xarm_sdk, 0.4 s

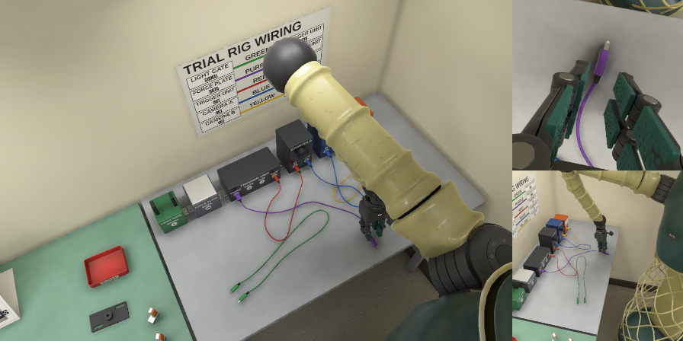R 223 -501 50, -12 13 -98, 77 64 0, 27. Base. Camera 300 115 1264, 25 -49 -83, -93 -35 -7
arm.set_servo_cartesian([223.3, -500.8, 50.0, -179.8, -10.1, 130.0])
arm.set_gripper_position(205)
base.move(0.0, 0.0, 0.0)

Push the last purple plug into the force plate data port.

arm.set_servo_cartesian([217.6, -500.7, 23.0, -179.8, -10.2, 127.6])
arm.set_gripper_position(130)
